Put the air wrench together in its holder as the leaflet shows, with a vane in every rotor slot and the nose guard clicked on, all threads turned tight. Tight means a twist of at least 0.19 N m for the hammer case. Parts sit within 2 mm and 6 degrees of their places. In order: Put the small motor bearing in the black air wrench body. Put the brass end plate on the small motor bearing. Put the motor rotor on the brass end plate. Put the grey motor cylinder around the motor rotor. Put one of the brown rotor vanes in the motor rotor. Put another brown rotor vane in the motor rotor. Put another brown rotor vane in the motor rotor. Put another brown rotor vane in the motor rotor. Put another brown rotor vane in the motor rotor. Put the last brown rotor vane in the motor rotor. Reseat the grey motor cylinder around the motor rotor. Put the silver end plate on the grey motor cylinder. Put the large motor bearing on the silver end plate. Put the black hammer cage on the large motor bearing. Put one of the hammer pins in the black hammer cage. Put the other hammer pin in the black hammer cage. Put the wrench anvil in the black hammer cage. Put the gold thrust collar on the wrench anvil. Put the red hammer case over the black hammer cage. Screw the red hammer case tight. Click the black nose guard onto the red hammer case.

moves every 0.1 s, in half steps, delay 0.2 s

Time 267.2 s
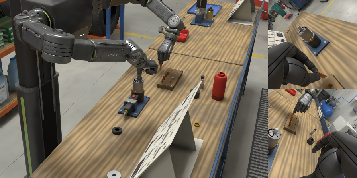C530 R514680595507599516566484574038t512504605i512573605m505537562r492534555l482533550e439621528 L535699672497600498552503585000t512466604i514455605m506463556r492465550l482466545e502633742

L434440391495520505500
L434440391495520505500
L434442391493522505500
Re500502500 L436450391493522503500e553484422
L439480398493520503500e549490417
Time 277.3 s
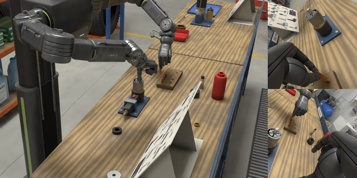C530 R514680595507599516566484574038t512504605i512573605m505537562r492534555l482533550e439621528 L534704668500600499514500599000t513466604i514455605m506463556r492466550l482466545e497634746

L427450383496468499500e538494468
L427450383496468501500e551492454
L429452384496468501500e562494440
L435456389494470501500
L445476411496474501500
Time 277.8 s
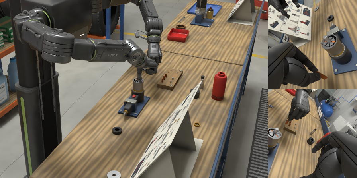C530 R514680595507599516566484574038t512504605i512573605m505537562r492534555l482533550e439621528 L519694644501600498491502600000t513466604i514455605m506463556r492466550l482466545e505633739

L458498438496482501500
L473508467
hold
L492502497498498500500
hold
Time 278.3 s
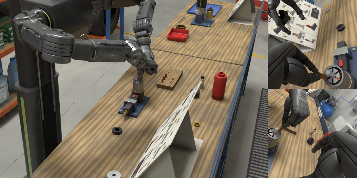C530 R514680595507599516566484574038t512504605i512573605m505537562r492534555l482533550e439621528 L512692631501600496479504598000t513466604i514455605m506463556r492466550l482466545e514634729

L498500500
hold
hold
hold
L498500502
L498502502
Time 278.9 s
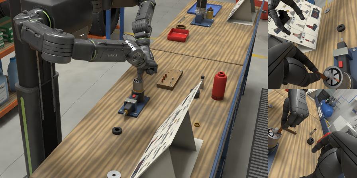C530 R514680595507599516566484574038t512504605i512573605m505537562r492534555l482533550e439621528 L512693631501600495478505597000t513466604i514455605m506463556r492466550l482466545e514634729

hold
L498500502
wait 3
L496500501498498500500
L495500503494496499500
L495504503
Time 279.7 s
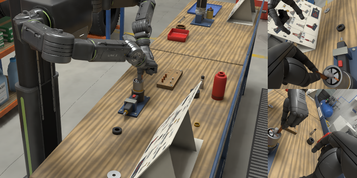C530 R514680595507599516566484574038t512504605i512573605m505537562r492534555l482533550e439621528 L512693631501600495478505597000t513466604i514455605m506463556r492466550l482466545e513634729

L495506503
L496508501
L496508499
hold
hold
